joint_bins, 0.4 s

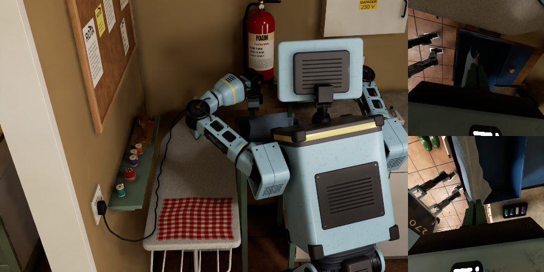R joints 140 16 -86 94 115 -99 6, 435 -21 1115, -3 1 -100, 97 -26 -3, 3. L joints 143 37 -90 106 -74 93 -35, 478 143 1114, 17 -4 -98, 95 -26 18, 4. Torso joints 402. Base. Camera -1171 740 2095, 83 -18 -52, -25 -97 -6

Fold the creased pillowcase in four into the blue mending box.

111 134 116 150 120 150 138 11 110 134 118 150 114 114 139 0 128 128 128 128
